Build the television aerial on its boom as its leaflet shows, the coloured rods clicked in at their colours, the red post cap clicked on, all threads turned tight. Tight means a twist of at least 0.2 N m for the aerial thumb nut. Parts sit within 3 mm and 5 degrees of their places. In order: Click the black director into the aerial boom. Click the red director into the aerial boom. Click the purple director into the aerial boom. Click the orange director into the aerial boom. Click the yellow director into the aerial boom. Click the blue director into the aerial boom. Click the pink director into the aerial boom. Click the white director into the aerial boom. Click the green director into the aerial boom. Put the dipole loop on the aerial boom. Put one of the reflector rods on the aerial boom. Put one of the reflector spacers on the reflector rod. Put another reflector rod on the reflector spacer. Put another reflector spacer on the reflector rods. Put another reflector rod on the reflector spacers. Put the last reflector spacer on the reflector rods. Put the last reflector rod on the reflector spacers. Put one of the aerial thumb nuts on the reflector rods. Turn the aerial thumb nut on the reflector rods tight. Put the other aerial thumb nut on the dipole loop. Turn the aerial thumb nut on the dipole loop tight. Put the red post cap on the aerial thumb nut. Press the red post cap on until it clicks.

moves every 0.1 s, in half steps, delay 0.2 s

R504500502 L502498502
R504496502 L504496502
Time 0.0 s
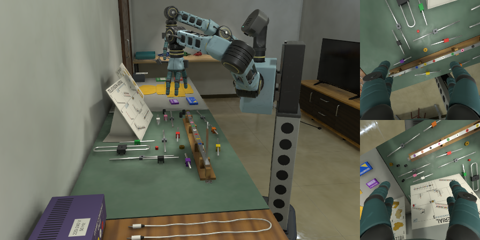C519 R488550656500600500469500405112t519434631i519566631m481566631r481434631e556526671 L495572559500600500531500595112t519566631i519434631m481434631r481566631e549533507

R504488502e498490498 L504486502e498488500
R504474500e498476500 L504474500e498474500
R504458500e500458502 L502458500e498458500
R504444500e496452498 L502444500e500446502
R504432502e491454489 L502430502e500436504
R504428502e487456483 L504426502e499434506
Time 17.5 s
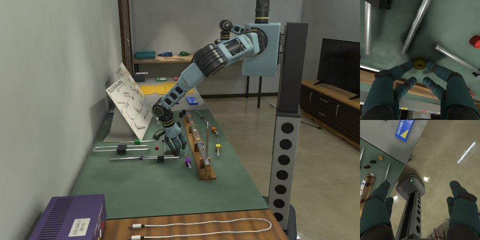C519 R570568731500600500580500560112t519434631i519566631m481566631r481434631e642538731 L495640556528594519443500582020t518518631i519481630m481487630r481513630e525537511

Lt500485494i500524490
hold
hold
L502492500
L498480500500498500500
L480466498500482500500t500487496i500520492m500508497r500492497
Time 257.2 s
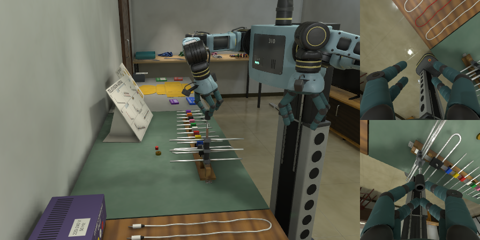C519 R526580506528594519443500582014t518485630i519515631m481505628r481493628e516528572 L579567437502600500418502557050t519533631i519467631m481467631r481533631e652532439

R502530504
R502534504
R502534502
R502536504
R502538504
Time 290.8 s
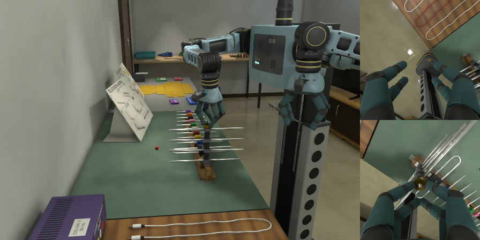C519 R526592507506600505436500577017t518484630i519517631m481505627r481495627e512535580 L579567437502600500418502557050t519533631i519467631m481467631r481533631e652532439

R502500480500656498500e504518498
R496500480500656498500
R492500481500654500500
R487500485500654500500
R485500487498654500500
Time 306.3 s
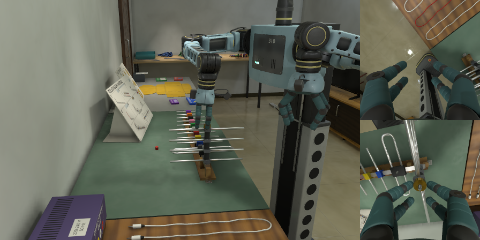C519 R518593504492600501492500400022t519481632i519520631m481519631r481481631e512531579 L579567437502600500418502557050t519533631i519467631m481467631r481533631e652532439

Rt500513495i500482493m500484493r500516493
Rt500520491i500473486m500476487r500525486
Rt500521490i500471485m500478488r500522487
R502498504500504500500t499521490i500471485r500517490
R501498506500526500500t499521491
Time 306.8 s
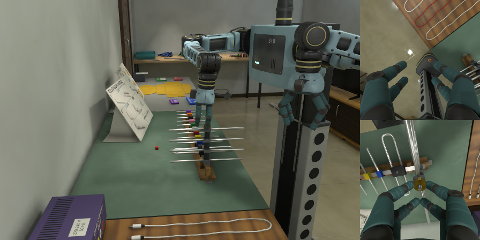C519 R518593504492600501492500400018t519483631i519517631m481506627r481494627e512530579 L579567437502600500418502557050t519533631i519467631m481467631r481533631e652532439

R503498510500556500500
R507498517500594500500
R510498519500626500500
R514496521500646500500e502518498
R516496519500656500500e502520498
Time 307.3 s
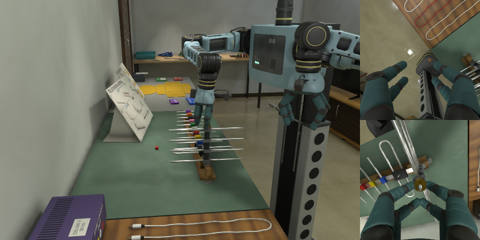C519 R518593505492600503469500405017t518484630i519517631m481505626r481495626e512531579 L579567437502600500418502557050t519533631i519467631m481467631r481533631e652532439

R521498516500660500500e502520498
R523498512500660500500e502516498
R526498506500662500500e502514498
R526496502500662498500e502514498
R522496496500662500500e502512500
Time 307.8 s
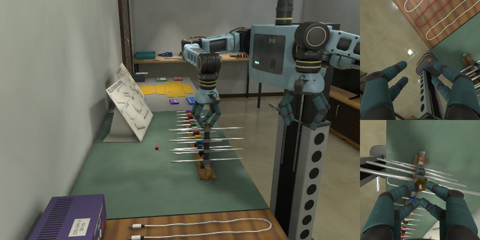C519 R521593508498600508403500477017t518484630i519517631m481505626r481495626e512534579 L579567437502600500418502557050t519533631i519467631m481467631r481533631e652532439

R521496492500660500500t501520491i499470484
R519498488500660500500
R515498485498662500500
R510496483498662500500
R506496480500662500500
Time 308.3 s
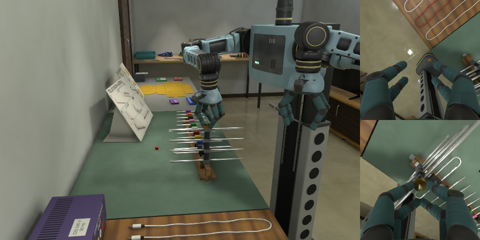C519 R525593506506600506434500575017t519484630i519517631m481505626r481495626e512536579 L579567437502600500418502557050t519533631i519467631m481467631r481533631e652532439

R500496480500662500500
R496496482500662500500
R491496483498662500500
R487496485498662500500
R483498488500660500500
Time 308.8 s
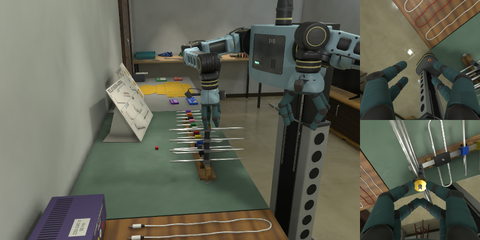C519 R526593502508600497537500593017t519484631i519517631m481505626r481495626e513538580 L579567437502600500418502557050t519533631i519467631m481467631r481533631e652532439

R481496492500660500500
R478496498500662500500
R478496502500662500500
R479496508500662500500
R481496512500658500500
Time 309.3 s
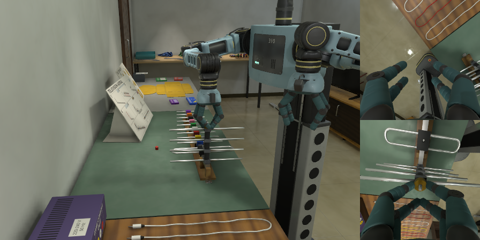C519 R523593499501600492599500511017t519484630i519517631m481505626r481495626e513539580 L579567437502600500418502557050t519533631i519467631m481467631r481533631e652532439

R485496513500638500500i499470484
R489496513500610500500i499470484
R495496510500570500500i499470484
R499496508500538500500i499470484
Ri499470484
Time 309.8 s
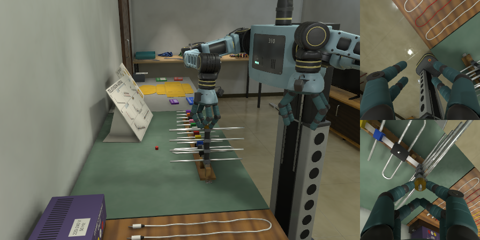C519 R519593501494600495563500423017t519484630i519517631m481505626r481495626e513541580 L579567437502600500418502557050t519533631i519467631m481467631r481533631e652532439

Rt500520492i499470484
Ri499470484
Ri499470484
Rt500520491i499470484
Ri499470484
Ri498470484
R502494502i498470484
Ri498470484
Ri498470484
Ri498470484
Ri498470484
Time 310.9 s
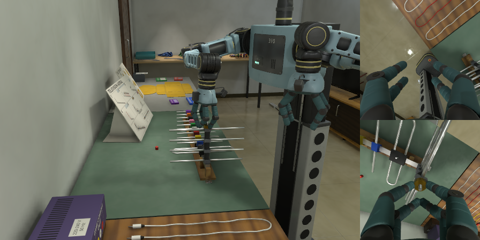C519 R518593501493600496550500413017t519484631i519517631m481505626r481495626e513541580 L579567437502600500418502557050t519533631i519467631m481467631r481533631e652532439

Ri498470484
Ri498470484
Rt500510496i499484493m500491496r500509496
Rt500499500i500499500m500501500r500501500
Rt500498500i500502500m500502500r500498500
Rt500496500i500504500m500504500r500496500
Rt500495499i500505499m500508501r500491501
Rt500496500i500505500m500510503r500489503
Rt500498500i500501500m500510503r500489503
Rm500508503r500492503
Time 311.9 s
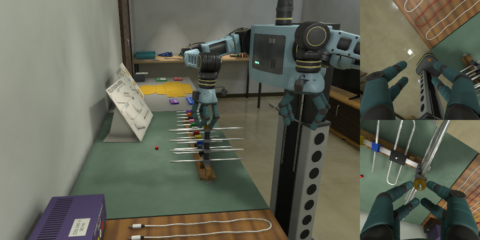C519 R518592501493600496550500413026t519479631i519521631m481510627r481490627e513541580 L579567437502600500418502557050t519533631i519467631m481467631r481533631e652532439

R502498502500486500500r500495502
R504498498500460500500m500503501r500497501
R508498495500424500500
R515498493500388500500m500502500
R519498494500362500500r500499500
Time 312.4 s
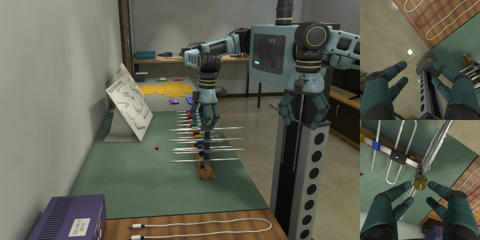C519 R518592501493600495556500417029t519477631i519522631m481521631r481479631e513540580 L579567437502600500418502557050t519533631i519467631m481467631r481533631e652532439

R523498494498348500500
R524498498498342500500
R524498502498340500500
R523498508498338502500
R521500514498338502500
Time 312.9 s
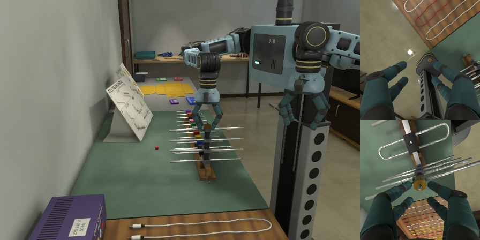C519 R522592499500600492599500489029t519477631i519522631m481523631r481478631e513539580 L579567437502600500418502557050t519533631i519467631m481467631r481533631e652532439

R519500518500338502500
R516500521500338500500
R512498523500338500500
R508498525500340500500
R502498526500340500500
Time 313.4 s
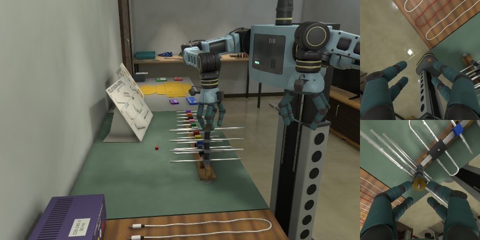C519 R526592501507600495555500583029t519477631i519522631m481523631r481478631e512537580 L579567437502600500418502557050t519533631i519467631m481467631r481533631e652532439

R496498526500340500500
R492500525500338500500
R488500521500338500500
R484500519500338500500
R481498514500338500500
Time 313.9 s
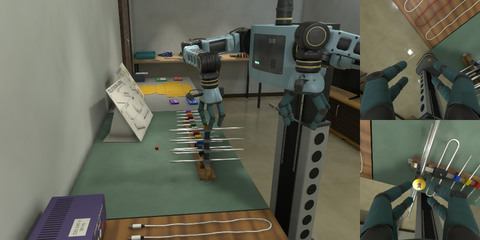C519 R526592506507600504452500588029t519477631i519522631m481523631r481478631e512535580 L579567437502600500418502557050t519533631i519467631m481467631r481533631e652532439

R479498510500338500500
R478498504500338500500
R478500498500338500500
R478500494500340500500
R483498490500340500500
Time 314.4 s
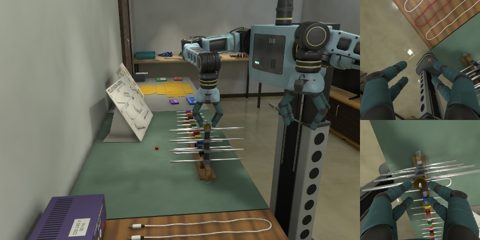C519 R522592508500600508400500497029t519477631i519522631m481523631r481478631e512533580 L579567437502600500418502557050t519533631i519467631m481467631r481533631e652532439

R485498487500338500500
R489498485498352502500
R493498485500374502500
R497498490500410500500
R498500496500446500500
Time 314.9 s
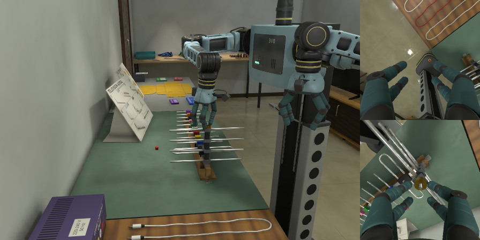C519 R518592506493600504455500411029t519477631i519522631m481523631r481478631e512531579 L579567437502600500418502557050t519533631i519467631m481467631r481533631e652532439

hold
hold
R502498502
hold
R502498502
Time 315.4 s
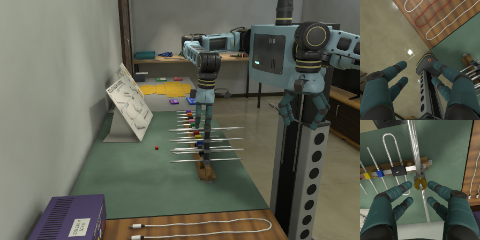C519 R518592504492600501494500400029t519477631i519522631m481523631r481478631e512530580 L579567437502600500418502557050t519533631i519467631m481467631r481533631e652532439

hold
hold
R500502502
hold
hold
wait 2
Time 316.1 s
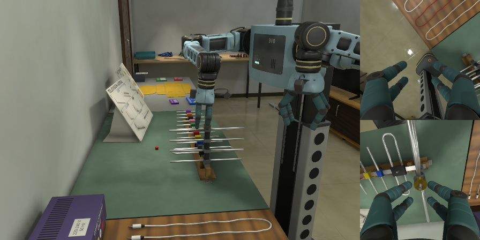C519 R517592504492600501494500400029t519477631i519522631m481523631r481478631e512530579 L579567437502600500418502557050t519533631i519467631m481467631r481533631e652532439

Rt500505500i500496500m500496500r500505500
hold
R502498504t500505500i500496500m500496500r500505500
Rt500505500i500501500m500496500r500505500
Rt500499500m500496500
Rt500499500m500496500
Rt500505498i500492498m500495498r500506498
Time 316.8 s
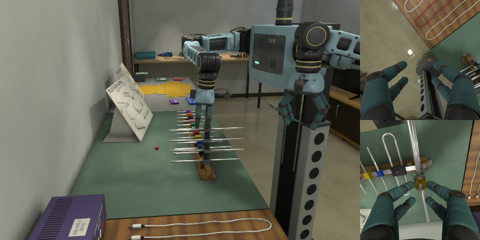C519 R518592504492600501494500400022t519482631i519521631m481518631r481483631e512530580 L579567437502600500418502557050t519533631i519467631m481467631r481533631e652532439

Rt500514495i500480493m500485493r500516492
Rt500520491i500471487m500476487r500525486
Rt500520491i500470486m500478488r500522487
R504498504500514500500t500520491r500517490
R503498508500540500500m500483491
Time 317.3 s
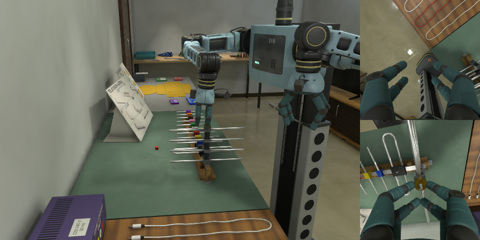C519 R517592504492600501494500400019t519484630i519519631m481507627r481495626e512530580 L579567437502600500418502557050t519533631i519467631m481467631r481533631e652532439

R505498512500576500500e502512496
R508498519500612500500
R512498519500638500500
R516498519500652500500
R519498518500660500500
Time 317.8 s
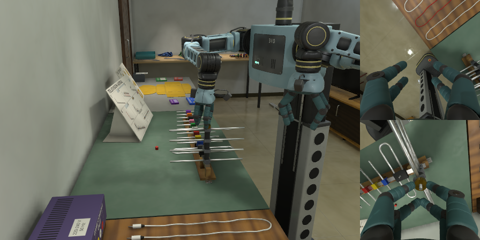C519 R518592505492600503462500407017t518485630i519518631m481506627r481496626e512531580 L579567437502600500418502557050t519533631i519467631m481467631r481533631e652532439

R521498514498662500500
R523498508498662500500
R524498504500662498500
R524498498500662498500
R523498494500662498500
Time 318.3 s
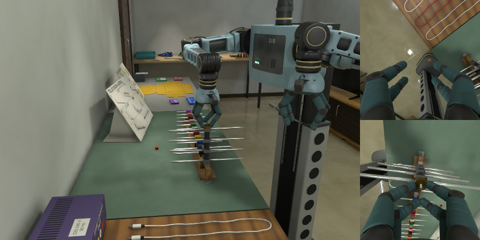C519 R522593508499600508401500487017t518485630i519518631m481506627r481496626e512534580 L579567437502600500418502557050t519533631i519467631m481467631r481533631e652532439

R521498490500662500500
R517498487500662500500
R513498485500662500500
R508498483498662500500
R502498480498662500500
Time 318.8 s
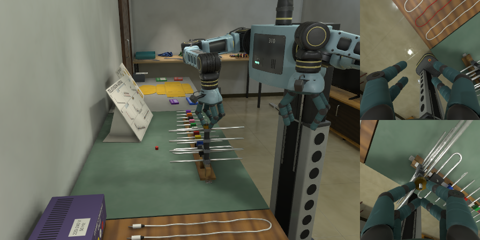C519 R526593506507600505443500582017t518485630i519518631m481506627r481496626e512536580 L579567437502600500418502557050t519533631i519467631m481467631r481533631e652532439

R498498482498662500500
R491498483498662498500
R487498485498664498500
R483498488500664498500
R481498492500664500500
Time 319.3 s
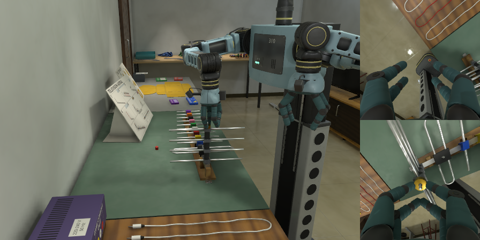C519 R526593501507600496546501589017t518485630i519517630m481506627r481496626e512538580 L579567437502600500418502557050t519533631i519467631m481467631r481533631e652532439

R478498498500662500500e504514494
R478498502500662500500e504516498
R477498508500662500500t501519492i499471485e504516498
R479498512500662500500e504512494
R483498515500650500500e504510496
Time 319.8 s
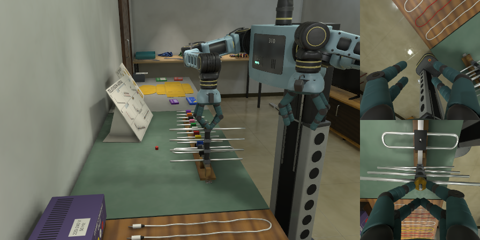C519 R522593499500600492600500500017t518485630i519518631m481506627r481496626e513540580 L579567437502600500418502557050t519533631i519467631m481467631r481533631e652532439

R487498515498626500500e502506496
R493498511498592500500
R495498508500554500500
R500498504500526500500
hold
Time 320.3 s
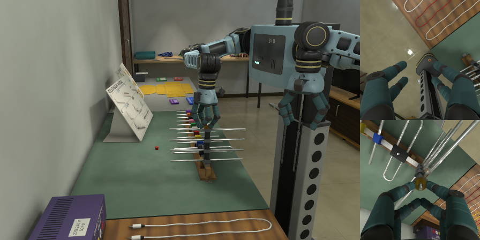C519 R518593501493600495559500419017t518485630i519518631m481506627r481496626e513542580 L579567437502600500418502557050t519533631i519467631m481467631r481533631e652532439

hold
hold
hold
Rt500510497i499485494m500491496r500509496 L499494508502504504500t500495500i500505500m500505500r500495500
R502498502500496500500t499500500i500499500m500501500r500501500 L499490514505508508500
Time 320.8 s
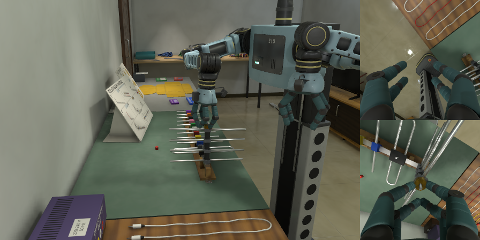C519 R518593501493600496550500413017t518485630i519518631m481506627r481496626e513542580 L579567437502600500418502557050t519533631i519467631m481467631r481533631e652532439

R504498500500474500500t500498500i500502500m500502500r500498500 L491494533513518517500t500495500i500505500m500505500r500495500
R506498497498446500500t500496500i500504500m500504500r500496500 L485504555522528528500t500495500i500505500m500505500r500495500
R511498493498408500500t501496500i500504500m500504500r500496500 L475522584533540537500t500495500i500505500m500505500r500495500
R517498491500378502500m500503500 L467538608541546542500t500495500i500505500m500505500r500495500e536528529
R521498494500358502500i500500499m500507502r500492502 L459552623547550542500t500495500i500505500m500505500r500495500e522522522
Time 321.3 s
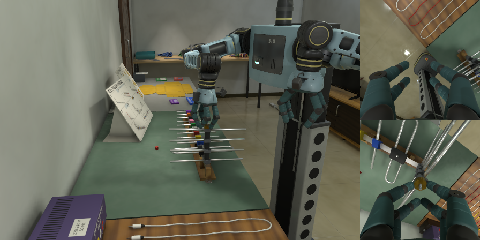C519 R519593501493600495559500419022t518482631i519520631m481509627r481493627e513542580 L578567441495600506423493563039t519527631i519472631m481472631r481528631e654533440

R522498496500352502500t500499500i500499500m500508503r500490503 L457558629549550540500t500496500i500504500m500505500r500495500e511518513
R518498500500368500500t500499500i500499500m500508503r500490503 L455562631551548537500t500496500i500504500m500505500r500495500e496512500
R516500501500394500500i500500501m500506502r500492502 L455564631553548533500t500496500i500504500m500505500r500495500
R510500503500432500500m500504501 L455564631556548529500t500496500i500504500m500505500r500495500
R506500503500462500500r500497501 L457566629556548525500t500496500i500504500m500505500r500495500
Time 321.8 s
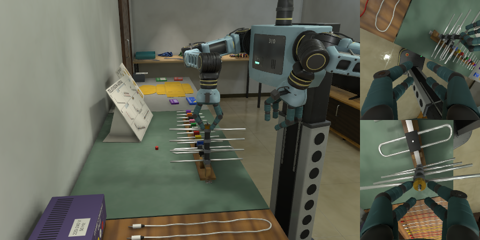C519 R522592499499600492600500494027t518478631i519522631m481518630r481483630e513540580 L570576464478589539453455576025t519520631i519479631m481480631r481520631e658537444

Rm500502500 L459566625558546521500t500496500i500504500m500505500r500495500
L462568619555544517500t500496500i500504500m500505500r500495500
Re502500498 L469562604547536512500t500496500i500504500m500505500r500495500e356472445
L477554586535526509500t500496500i500504500m500505500r500495500e373488465
L486540569522516504500t500496500i500504500m500505500r500495500e409506482
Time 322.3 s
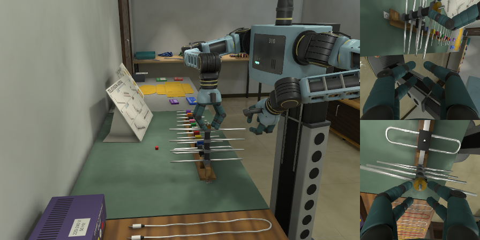C519 R523593499502600492597500525028t518478631i519522631m481522631r481478631e513540580 L562588490485563576486423562013t519514631i519485631m481487631r481513631e642533434

L494526552512508503500t500496500i500504500m500505500r500495500e443510491
L499516532t500495500i500504500m500505500r500495500
Lt500495500i500499500
Lt500498499i500503499m500505498r500496498
Lt500498498i500507497m500508496r500492496
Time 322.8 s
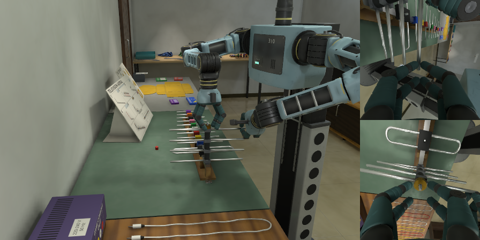C519 R523592499502600492597500525028t518478631i519522631m481522631r481478631e513539580 L559596502493550586496413550001t519507631i519490631m481493632r481507631e625532429

Lt500498498m500508495
Lt500495498i500507498m500510496r500490496
L502498504t500496499i500505498
hold
R502498504t500505500i500494500m500491500r500505500
hold
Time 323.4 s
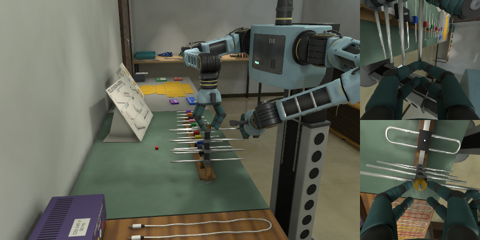C519 R523593499502600492597500525028t518478631i519522631m481522631r481478631e513539580 L559596503493550586496413550000t519505630i519494630m481494631r481506631e624532429

Rt500505500i500494500m500496500r500505500 Li500506498m500510495
Rt500499500i500499499m500496500r500505500 Li500505498
Rt500501500i500496499m500499500r500501500
Rt500514494i500477490m500480491r500519491 Li500506498
Rt500527487i500461477m500465478r500535478 Lt500496498i500507497m500511495r500489495
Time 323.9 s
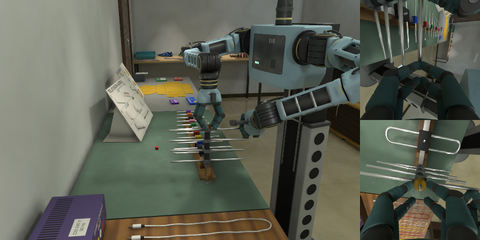C519 R523592499502600492597500525022t518481631i519519632m481515631r481484631e513539580 L559596503493550586496413550000t519504630i519494630m481495631r481506631e624532429

Rt500534480i500453464m500460467r500541467 Li500506497m500510495r500490495
Rt500532481m500467472r500533473 Li500506498m500509496r500490496
Rt500532481i500453463r500533472 Li500506497m500511495r500489495
Lt500495498i500508497m500512495r500488495
Lt500494497i500510495m500513493r500487493
